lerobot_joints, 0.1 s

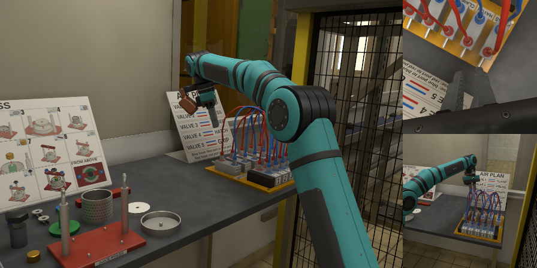R joints 27 27 58 -16 104 -62, 769 -423 171, -26 -16 -95, -55 84 1, 19. Base. Camera 71 540 402, 60 -76 -22, -78 -63 4
{"j1.pos": 26.7, "j2.pos": 27.1, "j3.pos": 58.1, "j4.pos": -15.8, "j5.pos": 103.5, "j6.pos": -62.4, "grip.pos": 17, "forward.pos": 0.0, "left.pos": 0.0, "turn_left.pos": 0.0}

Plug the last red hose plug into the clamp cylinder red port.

{"j1.pos": 23.0, "j2.pos": 25.1, "j3.pos": 60.6, "j4.pos": -14.7, "j5.pos": 103.9, "j6.pos": -58.5, "grip.pos": 53, "forward.pos": 0.0, "left.pos": 0.0, "turn_left.pos": 0.0}
